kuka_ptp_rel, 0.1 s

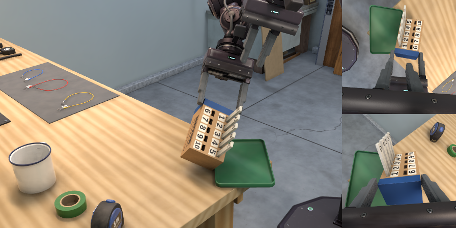R joints 4 84 -32 130 -20 -29 59, 474 -245 129, 69 23 -69, 57 -75 32, 80. L joints 128 -10 -119 90 -39 24 -124, 454 -179 244, 17 -27 -95, 57 -76 32, 24. Torso joints 749. Camera 1150 195 526, -67 -58 -46, -63 77 -6

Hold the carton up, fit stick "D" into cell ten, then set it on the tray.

R: PTP_REL {A1 -0.41, A2 1.09, A3 -0.05, A4 -0.51, A5 0.78, A6 2.01, A7 0.26}
R: GRIP(70.3)
